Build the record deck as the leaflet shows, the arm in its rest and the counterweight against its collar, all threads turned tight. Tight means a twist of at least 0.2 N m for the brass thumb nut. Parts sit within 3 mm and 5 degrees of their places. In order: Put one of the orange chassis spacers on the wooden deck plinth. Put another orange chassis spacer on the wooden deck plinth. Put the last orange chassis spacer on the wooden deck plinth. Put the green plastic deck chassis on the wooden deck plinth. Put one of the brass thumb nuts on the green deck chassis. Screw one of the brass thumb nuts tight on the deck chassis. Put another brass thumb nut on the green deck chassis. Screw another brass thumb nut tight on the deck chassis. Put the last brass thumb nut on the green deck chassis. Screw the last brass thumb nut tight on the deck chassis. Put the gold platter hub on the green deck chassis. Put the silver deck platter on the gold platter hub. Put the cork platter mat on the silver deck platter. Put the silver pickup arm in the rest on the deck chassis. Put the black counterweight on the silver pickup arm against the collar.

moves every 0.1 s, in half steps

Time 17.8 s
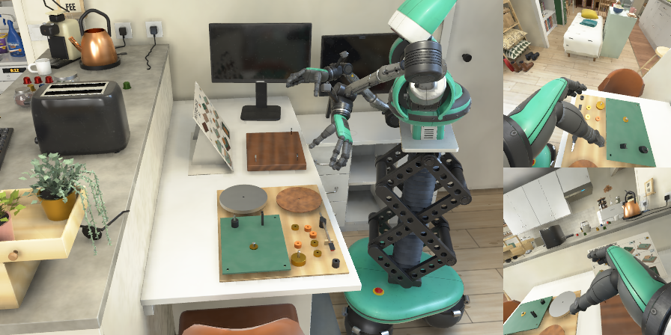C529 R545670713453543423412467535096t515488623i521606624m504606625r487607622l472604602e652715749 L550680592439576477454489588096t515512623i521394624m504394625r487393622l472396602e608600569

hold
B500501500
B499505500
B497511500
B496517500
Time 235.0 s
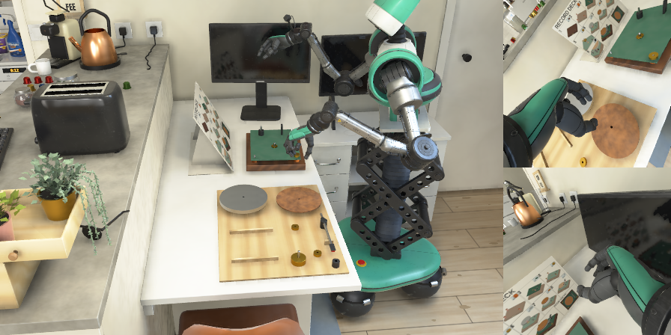C529 R508663803432564465454499589020t514523624i515571626m507544574r490540566l478539559e605699805 L537707643499600501588502453037t515479624i523427625m507427625r490460566l478461560e633692612

L499500430497462499500
L500502432499462498500
L503502432499462498500
L503502432500462500500
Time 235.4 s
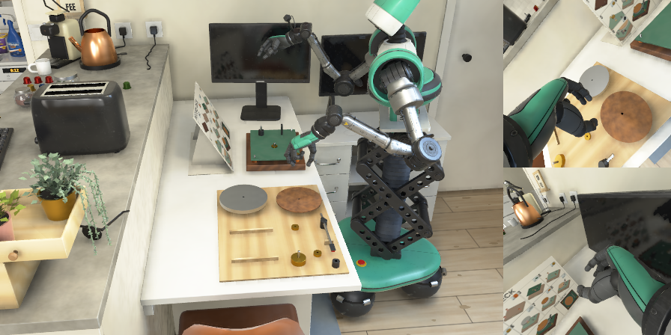C529 R508663803432564465454499589020t514523624i515571626m507544574r490540566l478539559e605699805 L537707628499600500598501479037t515479624i523427625m507427625r490460566l478461560e637693614

L503506432500464500500
L503508432499464498500
L503508432499462498500
L504508434498462501500
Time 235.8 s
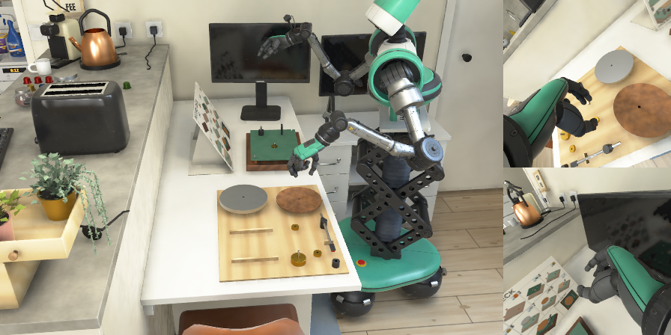C529 R508663803432564465454499589020t514523624i515571626m507544574r490540566l478539559e605699805 L537708613500600501600500507037t515479624i523427625m507427625r490460566l478461560e638694616

L504510434498462501500
L505514436499462498500
L505516436499462498500
L505518436498462501500
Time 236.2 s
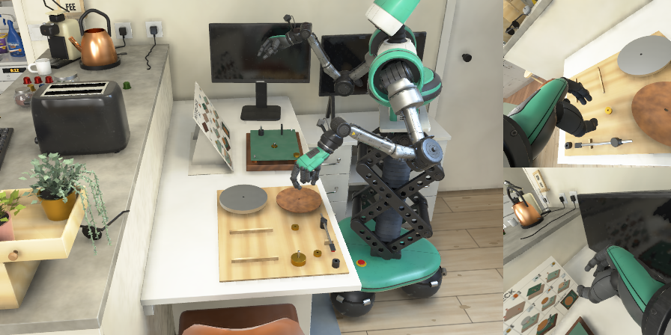C529 R508663803432564465454499589020t514523624i515571626m507544574r490540566l478539559e605699805 L538711599500600500594500534037t515479624i523427625m507427625r490460566l478461560e638696617

L506520437498462501500
L507522439499462498500
L508524441499462498500
L506526442499462498500
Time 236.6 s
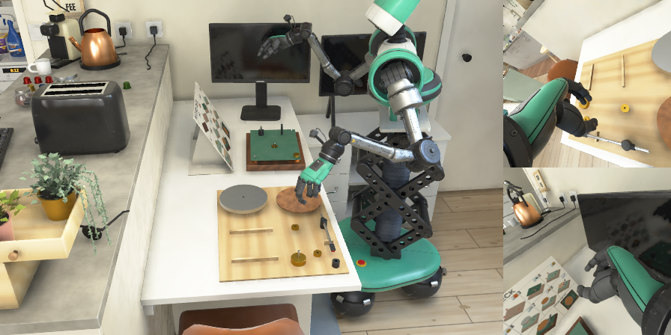C529 R508663803432564465454499589020t514523624i515571626m507544574r490540566l478539559e605699805 L539716586500600500581500559037t515479624i523427625m507427625r490460566l478461560e637697618

L507530444498462501500
L509532445498462501500
L508538448499462498500
L508542453499462498500
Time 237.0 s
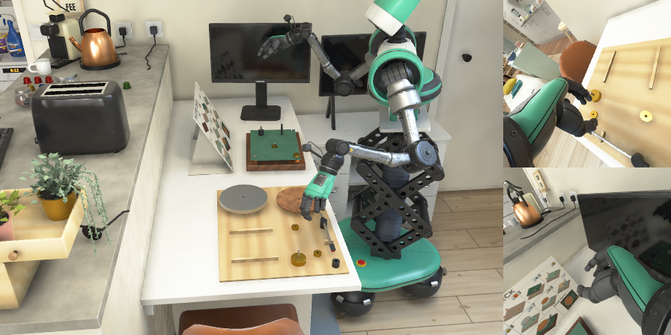C529 R508663803432564465454499589020t514523624i515571626m507544574r490540566l478539559e605699805 L541723574500600500561500579037t515479624i523427625m507427625r490460566l478461560e634699619

L510546456497462499500e488506503
L512552462498462501500
L511554468500464500500
L510556478499466498500
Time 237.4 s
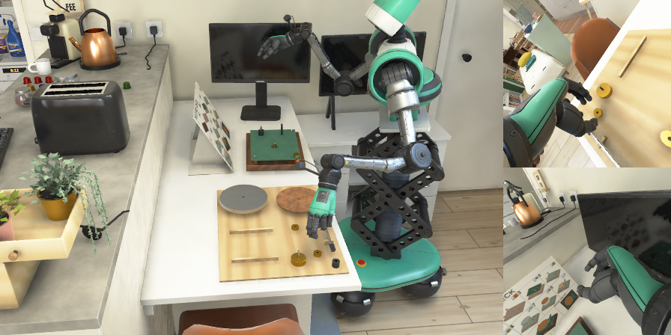C529 R508663803432564465454499589020t514523624i515571626m507544574r490540566l478539559e605699805 L543734565500600500536500593037t515479624i523427625m507427625r490460566l478461560e630701620

L508546486499472498500
L506534491498480501500
L502518496498488501500
L502506499
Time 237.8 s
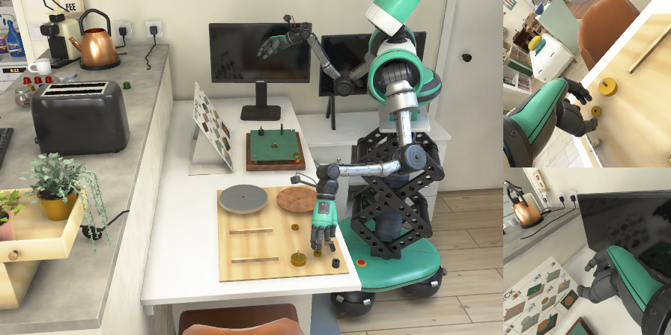C529 R508663803432564465454499589020t514523624i515571626m507544574r490540566l478539559e605699805 L544742562500600499521501598037t515479624i523427625m507427625r490460566l478461560e627703622

hold
hold
L500502500
L501510494
L502520492
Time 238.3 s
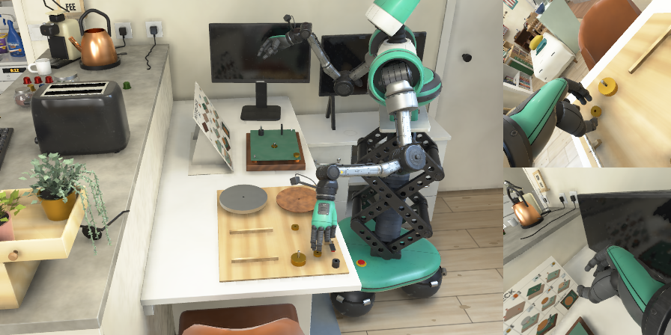C529 R508663803432564465454499589020t514523624i515571626m507544574r490540566l478539559e605699805 L544743562500600499521501598037t515479624i523427625m507427625r490460566l478461560e627703622

L502530492
L500536493
L501532494
L502522499
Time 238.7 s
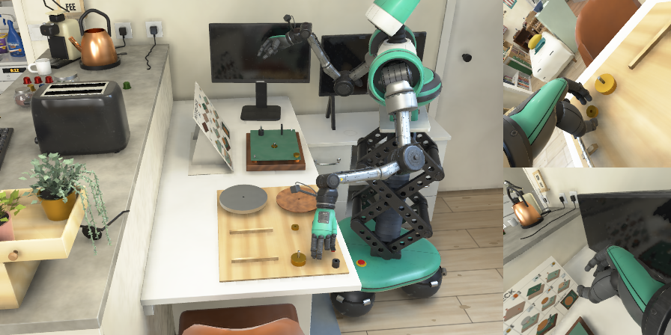C529 R508663803432564465454499589020t514523624i515571626m507544574r490540566l478539559e605699805 L544749560500600499521501598037t515479624i523427625m507427625r490460566l478461560e626704623

L501510502
hold
L500500500
Lt500498500i500502500m500503500
Lt500493500i500508500m500509500
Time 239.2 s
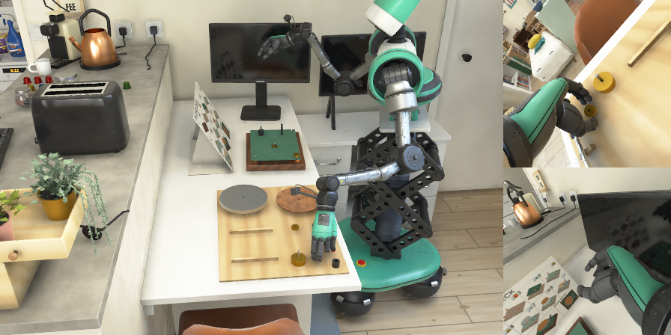C529 R508663803432564465454499589020t514523624i515571626m507544574r490540566l478539559e605699805 L544751560500600499521501598035t515478624i523428625m507428625r490460566l478461560e626704624

Lt500489500i500511500m500512500
Lt500490500i500510500m500506499
Lt500497500i500505500m500505499
Li500501500m500503499
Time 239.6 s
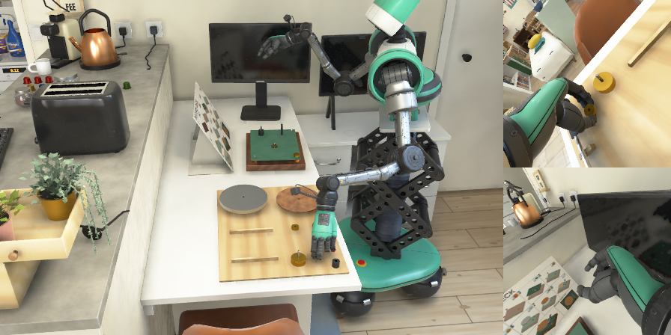C529 R508663803432564465454499589020t514523624i515571626m507544574r490540566l478539559e605699805 L544751560500600499521501598021t515472625i524436626m507436625r490460566l478461560e626704624

Lt501492497i499504498m499506498r500500498l501500498
Lt501485495i499506497m499508497r500500497l501500497
Lt501483495i499507498
L500492500i499508498m500509497r500500497l501500497
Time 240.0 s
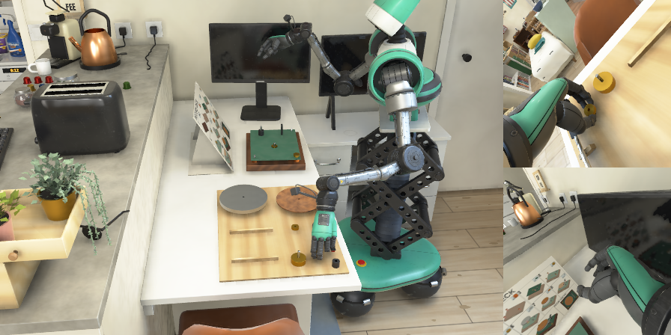C529 R508663803432564465454499589020t514523624i515571626m507544574r490540566l478539559e605699805 L544751560500600499521501598019t515471624i524437625m506437625r490460563l479461557e626704624

L500486500r500500497
L500476500l501500498
L500470500r500500497l500500498e503490489
L500470500
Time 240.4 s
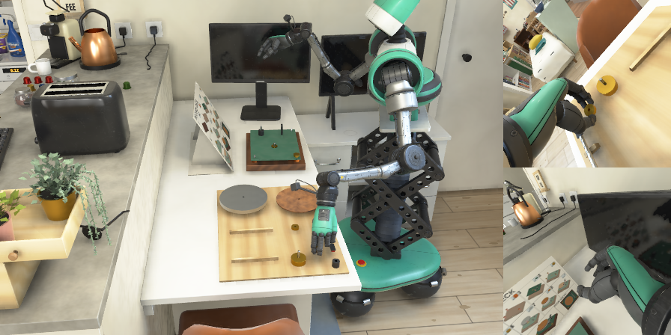C529 R508663803432564465454499589020t514523624i515571626m507544574r490540566l478539559e605699805 L544746561500600499521501598019t515471624i524437625m506437625r490460560l479461555e627703623

L502476499r500500497l500500498
L500486500502500499500
L500494500r500499498l500499498
L500498500
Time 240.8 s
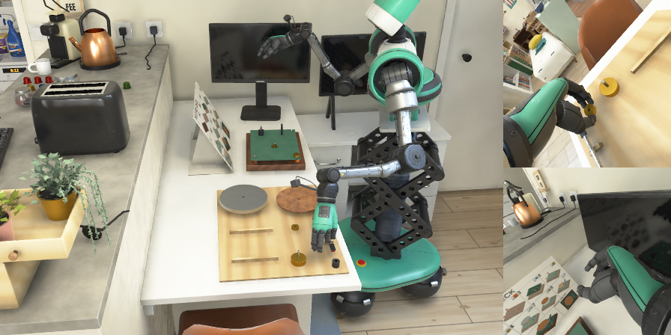C529 R508663803432565465454499589020t514523624i515571626m507544574r490540566l478539559e605699805 L545743560501600500521500598019t515471624i524437625m506437625r491459558l479460552e627702622

hold
L499498503r499499499l500499499
L497492507500502500500
L492482517500504500500
L487468536500510500500r500499499l500499499
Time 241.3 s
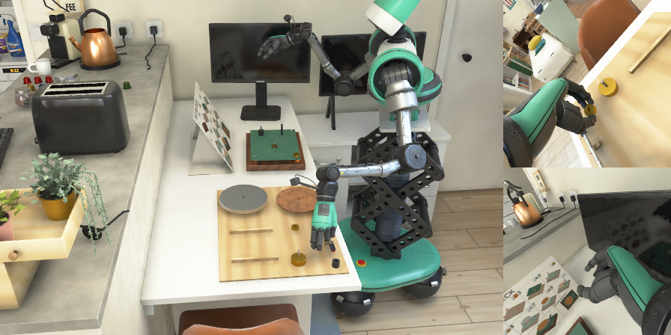C529 R508663803432564465454499589020t514523624i515571626m507544574r490540566l478539559e605699805 L544742562501600500522500598019t515471624i524437625m506437625r490458557l478459551e627702622

L480456555500516500500
L475452574500518500500
L472452588500520500500
L474458596500522500500e506502501
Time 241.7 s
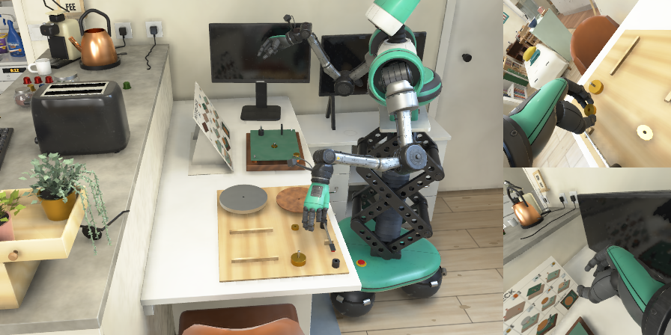C529 R508663803432564465454499589020t514523624i515571626m507544574r490540566l478539559e605699805 L539732577500600499534501594019t515471624i524437625m506437625r490458556l478458551e628703623

L475464600500522500500e503500501
L476470602500522500500e497502502
L475472605502522499500e490504504
L478476605502524499500e486504504
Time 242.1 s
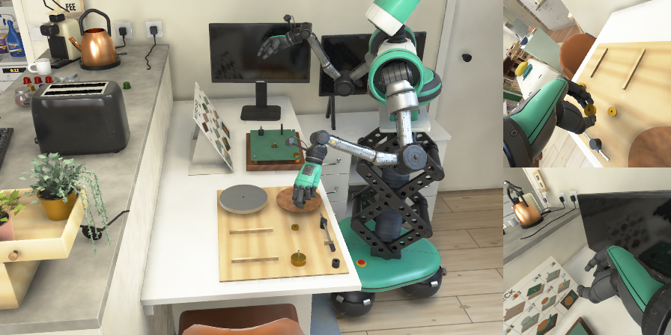C529 R508663803432564465454499589020t514523624i515571626m507544574r490540566l478539559e605699805 L534726599500600498549501587019t515471624i524437625m506437625r490458556l478458551e628703623

L479478607503524501500e483504503
L479482607501522502500
L482482608500522500500
L485482608502524499500
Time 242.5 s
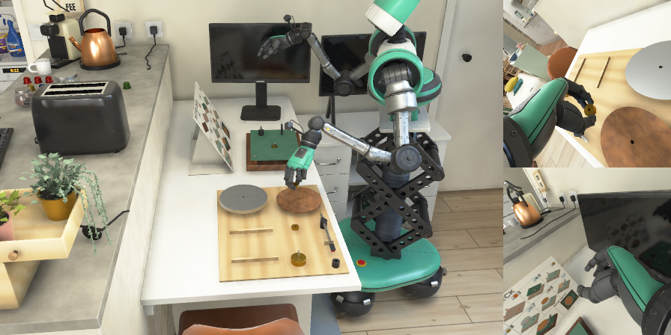C529 R508663803432564465454499589020t514523624i515571626m507544574r490540566l478539559e605699805 L530722622500600498563502578019t515471624i524437625m506437625r490458556l478458551e624705624

L485486608502524499500
L487488609500524500500e465502508
L490490610500524500500e463502509
L492490609503524501500e458506516
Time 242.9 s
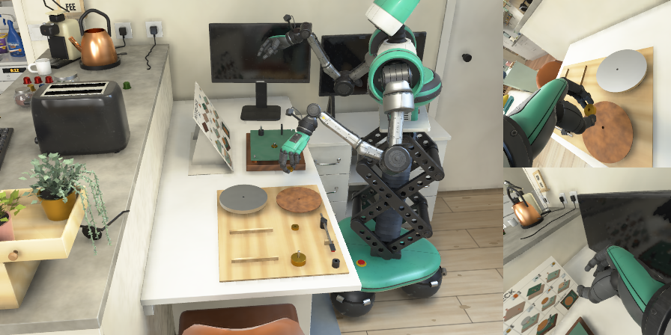C529 R508663803432564465454499589020t514523624i515571626m507544574r490540566l478539559e605699805 L528719645500600498576502565019t515471624i524437625m506437625r490458556l478458551e616705626

L493492610503524501500e455510523
L496492611502524499500
L496494611500524500500
L497496610501524502500
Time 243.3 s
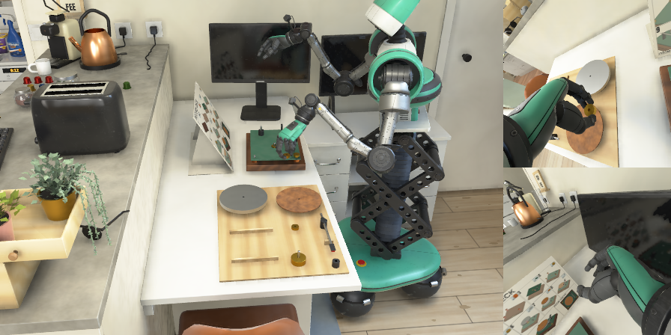C529 R508663803432565465454499589020t514523624i515571626m507544574r490540566l478539559e605699805 L527718668500600498586501551019t515471624i524437625m506437626r490458556l478458551e607708632

L502498609503524501500
L505498610502524499500
L505498610500524500500
L505500610500524500500e463506551
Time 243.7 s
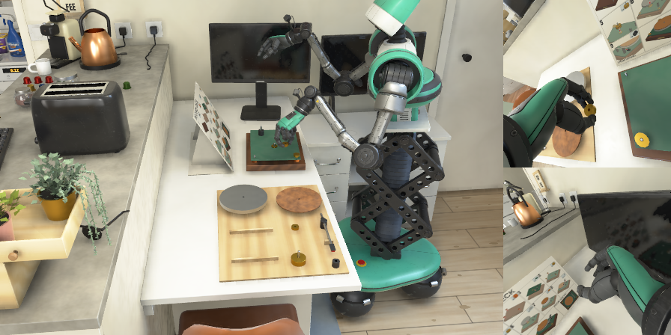C529 R508663803432565465454499589020t514523624i515571626m507544574r490540566l478539559e605699805 L528718692499600498593502536019t515471624i524437625m506437625r490458556l478458551e598710643

L507502611503524501500e467504553
L511504609503524501500e471504556
L513506609502524499500
L515506608500524500500
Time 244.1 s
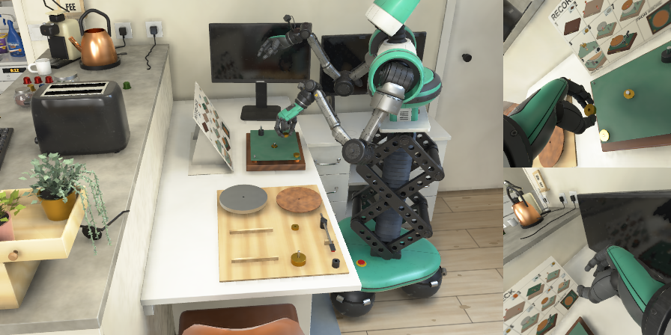C529 R508663803432565465454499589020t514523624i515571626m507544574r490540566l478539559e605699805 L530719715499600498598501519019t515471624i524437625m506437625r490458556l478458551e591711655

L517508607500524500500
L519510606503524501500
L521512607503524501500
L523516606500524500500
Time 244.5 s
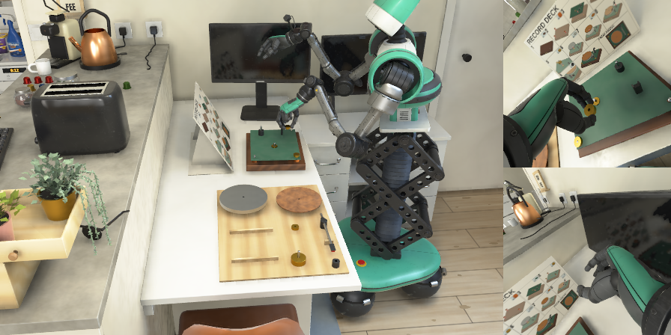C529 R508663803432565465454499589020t514523624i515571626m507544574r490540566l478539559e605699805 L534721738499600499600501501019t515471624i524437625m506437625r490458556l478458551e588711669

L525520605500524500500e490492553
L525524602503524501500
L527530596503524501500
L526536585500522500500
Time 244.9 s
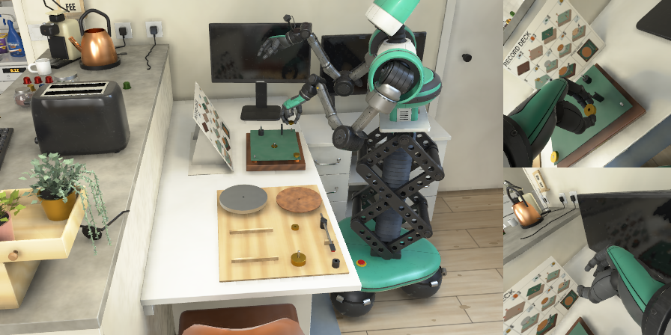C529 R508663803432565465454499589020t514523624i515571626m507544574r490540566l478539559e605699805 L539726760499600498599501484019t515471624i524437625m506437625r490458556l478458551e587709680

L523538571500520500500
L517530546503514501500e500496514
L510522524503508501500e493496500
L504512510e493496497
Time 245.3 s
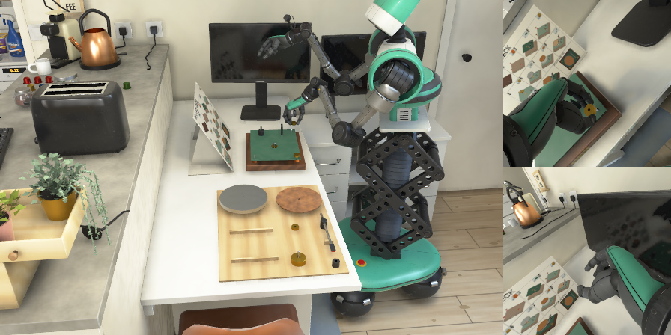C529 R508663803432564465454499589020t514523624i515571626m507544574r490540566l478539559e605699805 L543733771498600498596502473019t515471624i524437625m506437625r490458556l478458551e587708685

L501504502
hold
hold
L497502499
L493506500
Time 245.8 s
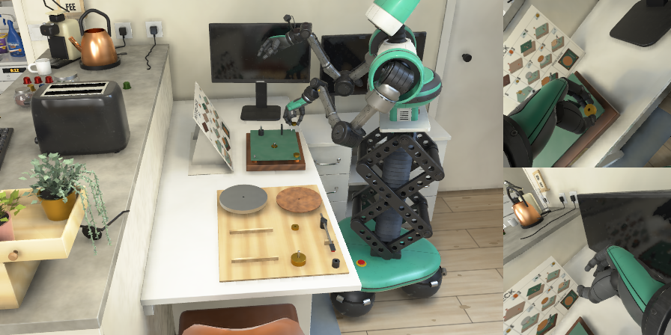C529 R508663803432564465454499589020t514523624i515571626m507544574r490540566l478539559e605699805 L543734771498600499596502473019t515471624i524437625m506437625r490458556l478458551e587708685

L490510499
L490514499
L493518500
L496520500
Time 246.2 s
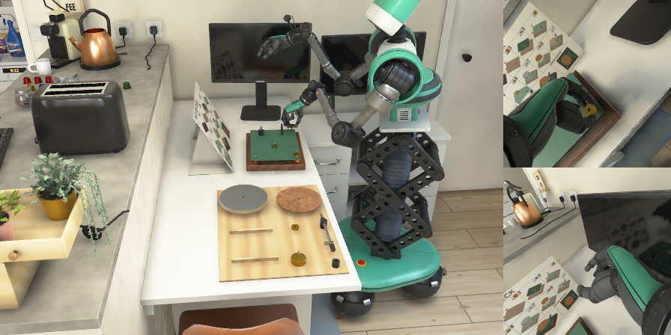C529 R508663803432564465454499589020t514523624i515571626m507544574r490540566l478539559e605699805 L541737771498600499596501473019t515471624i524437625m506437625r490458556l478458551e587708685

L498516501
L500514500
L500506500
L502502499i498508497m500508497r500499500
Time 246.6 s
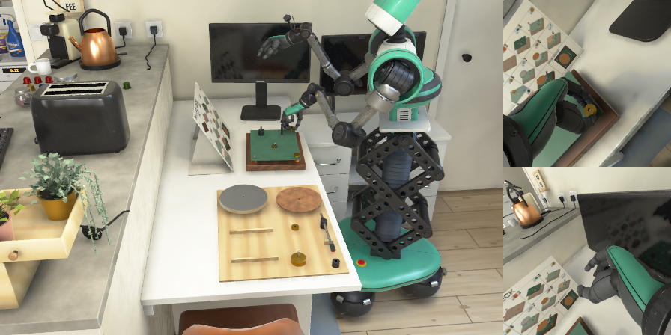C529 R508663803432565465454499589020t514523624i515571626m507544574r490540566l478539559e605699805 L541739772498600499596501473019t515471624i524437625m506437626r490458556l478458551e588708684

hold
hold
L502500499500538500500
L502500499500578500500
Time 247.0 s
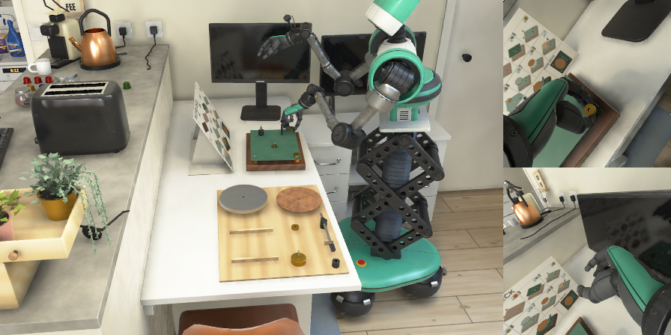C529 R508663803432564465454499589020t514523624i515571626m507544574r490540566l478539559e605699805 L541739772498600499590502456019t515471624i523437625m506437626r490457556l478458551e587708682

L501500497500594500500e457482430
L501500497502596499500
L501500497501596497500
L501500497499596498500
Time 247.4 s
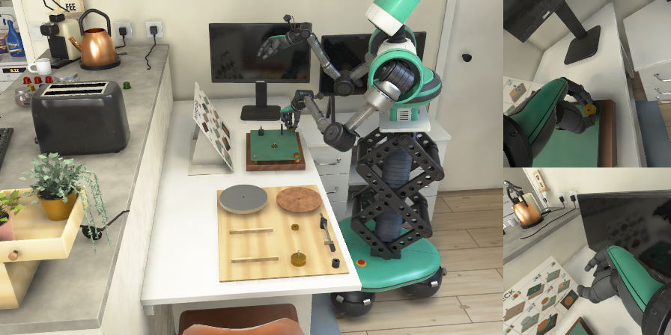C529 R508663803432564465454499589020t514523624i515571626m507544574r490540566l478539559e605699805 L541739771498600500540501409019t515471624i523437625m506437626r490457556l478458551e577703670

L501500497500596500500
L501500497502596499500
L501500497501596497500
L501500497501596497500
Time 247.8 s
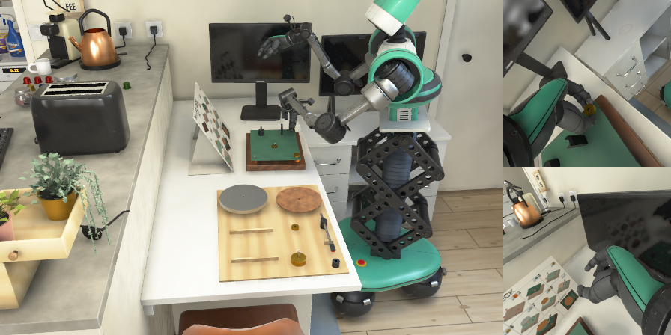C529 R508663803432564465454499589020t514523624i515571626m507544574r490540566l478539559e605699805 L541740771498600501481501402019t515471624i523437625m506437626r490457556l478458551e568694672

L501500497501596497500
L501500497501590497500t501489497i499507498m500507497
L501500497500558500500t500496499i500502499m500502499
L501500497500522500500t500501500i500499500m500499500
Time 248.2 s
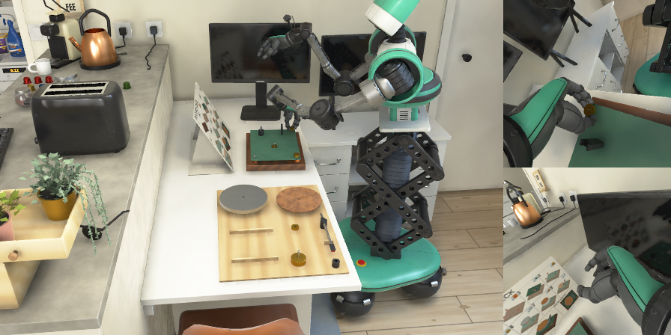C529 R508663803432564465454499589020t514523624i515571626m507544574r490540566l478539559e605699805 L541740771500600502428501430020t515471624i523436625m506436626r490457556l478458551e564687686

Lt500501500i500498500
Lt500502500i500498500m500498500
Lt500502500i500498500m500498500
Lt500506500i500495500m500494499r500501501l500501501
Lt500509500i500491500m500489499r500500503l501503503
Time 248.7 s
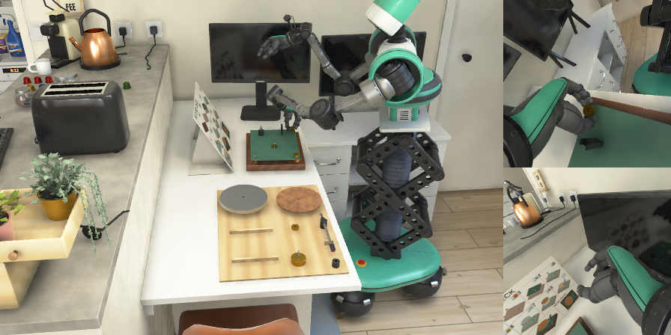C529 R508663803432564465454499589020t514523624i515571626m507544574r490540566l478539559e605699805 L541740771500600502428502431027t515474624i523433625m506432626r490457556l478458551e564686686

Lr500501504l500501504
Lm500495500r500503504l500501503
Lm500500501r500502506l500500506
Lm500502500
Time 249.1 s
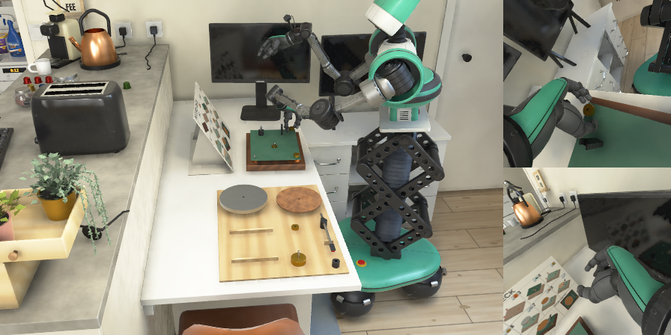C529 R508663803432564465454499589020t514523624i515571626m507544574r490540566l478539559e605699805 L541740771500600502428502430042t515482624i523425625m506423625r490460561l478460555e564686686

Lt500500501r500500504
L501498502
Lr500500502
Lr500500501
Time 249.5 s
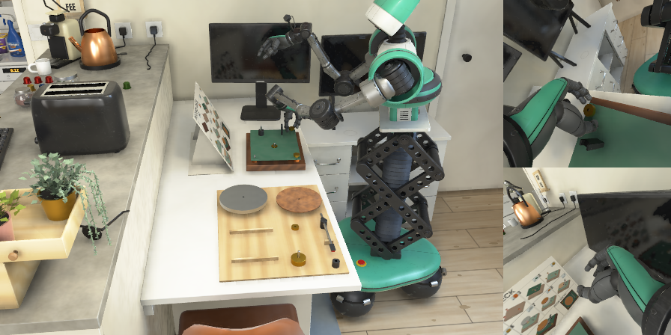C529 R508663803432564465454499589020t514523624i515571626m507544574r490540566l478539559e605699805 L541740771500600502428502430042t515482625i523425625m506425625r490460566l478460559e564686686

hold
hold
L508496509
L515494517
L513496520
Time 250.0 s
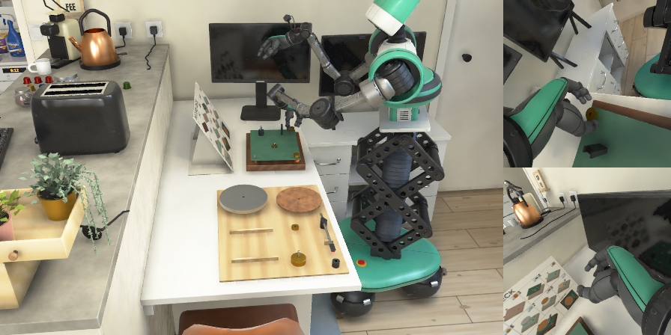C529 R508663803432564465454499589020t514523624i515571626m507544574r490540566l478539559e605699805 L543739773500600502428502430043t515483625i523425625m506425625r490460566l478460559e565686687

L505498523
L508498528t500497499e498488523
L516498530t499494499e496486517
L526498524t500490499e493488504
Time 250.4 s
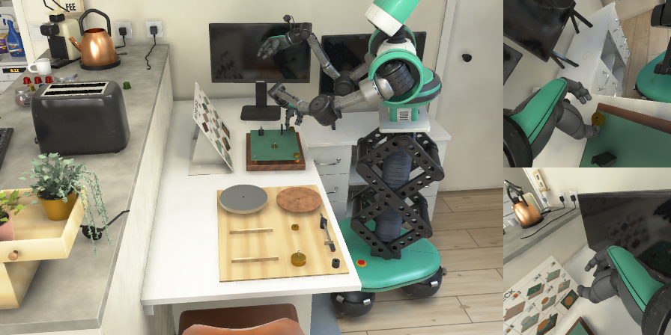C529 R508663803432565465454499589020t514523624i515571626m507544574r490540566l478539559e605699805 L544739778500600502428501430052t512492624i523425625m506425625r490460566l478460559e564684691

L533498515t502486499e493492493
L533498501t506483499
L528498488t512483499
L514500473t514489500
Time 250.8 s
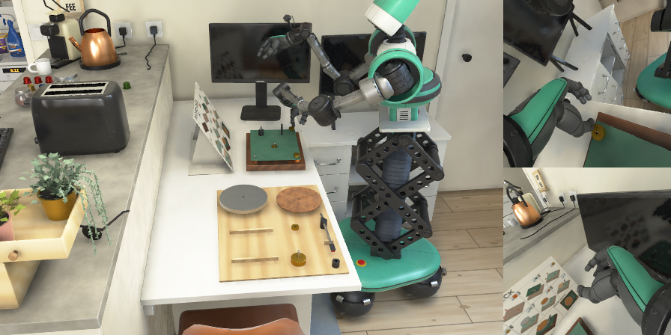C529 R508663803432564465454500589020t514523624i515571626m507544574r490540566l478539559e605699805 L550739778500600502428502431035t513475623i523425625m506425625r490460566l478460559e563684689

L498502466t512497500
L483500473t502504501
L474500481t498508501
L471500492t495510502
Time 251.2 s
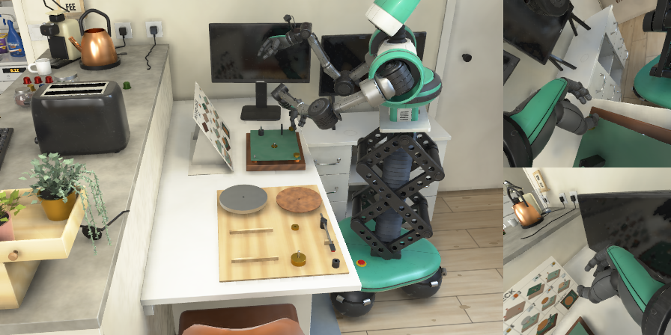C529 R508663803432564465454499589020t514523624i515571626m507544574r490540566l478539559e605699805 L546739773500600502428502430033t522473623i523425625m506425625r490460566l478460559e563685684

L472500501t493511502
L481500514t490510501
L491500524t491505500
L503500528t494501499
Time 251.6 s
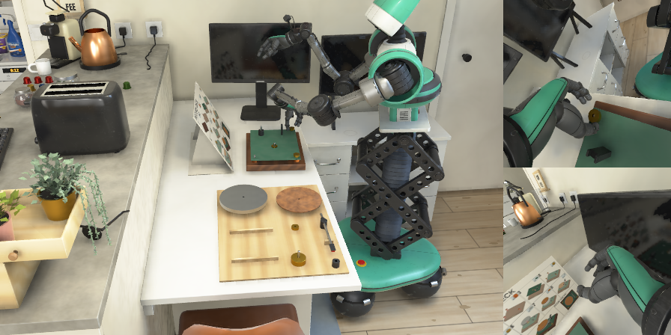C529 R508663803432565465454499589020t514523624i515571626m507544574r490540566l478539559e605699805 L543739776500600502428502430047t513488625i523425625m506425625r490460566l478460559e563683688

L517498527t496498500
L527498521t499496500
L531498512t503492500
L531498500t507489500
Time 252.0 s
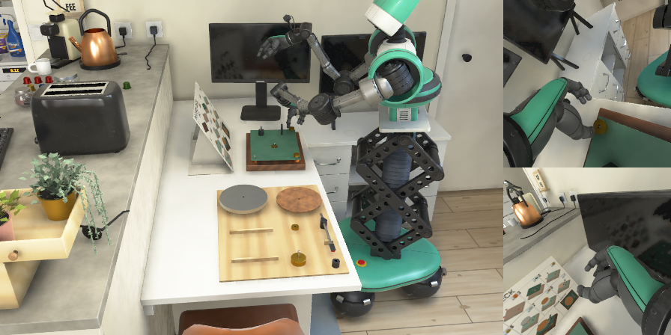C529 R508663803432565465454499589020t514523624i515571626m507544574r490540566l478539559e605699805 L547739780500600502428502431049t503489623i523425625m506425625r490460566l478460559e564683691

L525500487t511488500
L512502474t514491501
L500502465t515496501
L483502466t513503501
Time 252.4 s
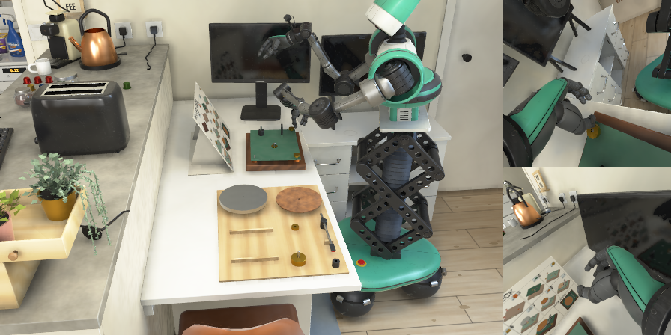C529 R508663803432564465454499589020t514523624i515571626m507544574r490540566l478539559e605699805 L549738775500600503428502431031t516471623i523425625m506425625r490460566l478460559e563685686

L473502475t508508501
L468504487t504512502
L470504497t499513502
L479502511t496513502
